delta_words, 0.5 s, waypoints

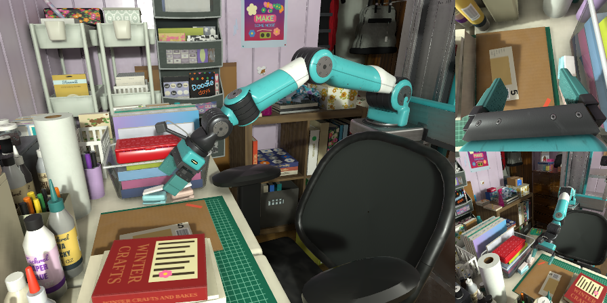R -159 340 728, -68 72 -13, -29 -10 95, 94. Camera 458, -1 35 94, 100 2 0

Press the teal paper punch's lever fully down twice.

R left 10 down 11 away 1 tipleft 1
